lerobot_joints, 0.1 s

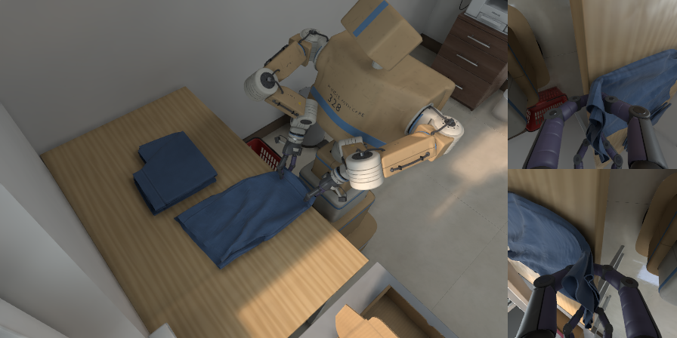R joints 94 -7 -127 132 -71 -55 46, 298 -68 15, 48 28 -83, -87 1 -50, 0, tips 0 -16 144, 0 0 140. L joints 95 -7 -127 132 -70 -55 45, 299 68 15, 48 -28 -83, 87 0 50, 1, tips 0 14 143, 0 -4 140. Torso joints 453. Base. Camera 951 457 1157, -41 -44 -80, -77 63 4
{"right_j1.pos": 94.1, "right_j2.pos": -6.9, "right_j3.pos": -126.9, "right_j4.pos": 132.0, "right_j5.pos": -71.4, "right_j6.pos": -54.9, "right_j7.pos": 46.1, "right_grip.pos": 0, "right_thumb_x.pos": 0.0, "right_thumb_y.pos": -16.1, "right_thumb_z.pos": 144.2, "right_index_x.pos": 0.0, "right_index_y.pos": 0.3, "right_index_z.pos": 139.6, "left_j1.pos": 94.8, "left_j2.pos": -7.0, "left_j3.pos": -127.5, "left_j4.pos": 132.1, "left_j5.pos": -69.8, "left_j6.pos": -54.7, "left_j7.pos": 44.7, "left_grip.pos": 1, "left_thumb_x.pos": 0.0, "left_thumb_y.pos": 13.6, "left_thumb_z.pos": 143.4, "left_index_x.pos": 0.0, "left_index_y.pos": -3.9, "left_index_z.pos": 140.5, "t1.pos": 453.1, "forward.pos": 0.0, "left.pos": 0.0, "turn_left.pos": 0.0}

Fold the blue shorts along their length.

{"right_j1.pos": 95.8, "right_j2.pos": -6.8, "right_j3.pos": -126.5, "right_j4.pos": 132.7, "right_j5.pos": -70.6, "right_j6.pos": -53.7, "right_j7.pos": 46.0, "right_grip.pos": 0, "right_thumb_x.pos": 0.0, "right_thumb_y.pos": 12.8, "right_thumb_z.pos": 127.7, "right_index_x.pos": 0.0, "right_index_y.pos": -30.6, "right_index_z.pos": 117.6, "left_j1.pos": 96.0, "left_j2.pos": -6.4, "left_j3.pos": -126.5, "left_j4.pos": 132.6, "left_j5.pos": -69.6, "left_j6.pos": -53.5, "left_j7.pos": 44.1, "left_grip.pos": 0, "left_thumb_x.pos": 0.0, "left_thumb_y.pos": -14.2, "left_thumb_z.pos": 127.2, "left_index_x.pos": 0.0, "left_index_y.pos": 28.1, "left_index_z.pos": 118.4, "t1.pos": 452.3, "forward.pos": -0.1, "left.pos": 0.0, "turn_left.pos": 0.0}
